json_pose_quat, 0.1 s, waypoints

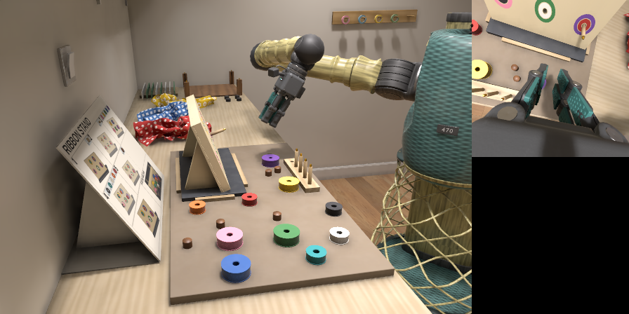R 570 -419 943, 39 -32 -86, -64 -77 0, 22. Base. Camera 1474 235 1262, -70 -61 -37, -65 76 -2
{"arm": {"position": [0.570, -0.419, 0.943], "rotation": [0.089, 0.907, -0.331, 0.246], "gripper": 0.022}, "base": [0.000, 0.000, 0.000]}

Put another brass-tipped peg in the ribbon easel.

{"arm": {"position": [0.569, -0.373, 0.941], "rotation": [0.050, 0.930, -0.338, 0.134]}}
